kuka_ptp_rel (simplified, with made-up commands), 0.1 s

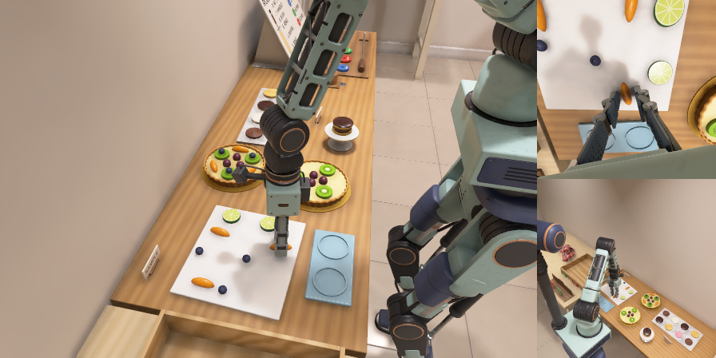R joints -28 51 3 107 -6 23 22, 429 234 32, -1 0 -100, 24 -97 0, 29. Torso joints 427. Base. Camera 336 775 678, 16 -74 -65, -97 -22 1

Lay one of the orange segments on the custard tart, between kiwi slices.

PTP_REL {A1 -0.01, A2 0.08, A3 0.00, A4 -0.08, A5 0.01, A6 0.02, A7 0.01}
GRIP(13.3)
